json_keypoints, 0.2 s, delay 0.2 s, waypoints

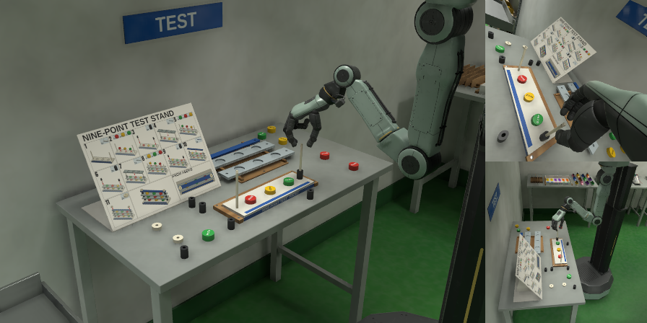R 463 -77 159, 2 0 -100, 98 18 2, 31, tips 20 31 148, 30 81 150, 8 81 149, -13 48 79. Base. Camera 25 1521 863, 34 -84 -43, -93 -38 0
{"arm": {"points": [460.8, -77.2, 278.9, 438.6, -81.3, 158.4, 488.3, -72.2, 159.5], "thumb": [19.7, 31.2, 148.1], "index": [30.4, 80.9, 149.6], "middle": [8.2, 80.9, 149.2], "ring": [-13.3, 48.3, 79.4]}, "base": [0.0, 0.0, 0.000]}

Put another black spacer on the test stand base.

{"arm": {"points": [488.0, -44.2, 308.9, 465.6, -52.9, 188.5, 513.8, -33.0, 189.4], "thumb": [19.9, 31.1, 148.1], "index": [30.9, 80.4, 149.6], "middle": [8.2, 81.4, 149.7], "ring": [-13.3, 48.4, 79.0]}, "base": [0.0, 0.0, 0.001]}
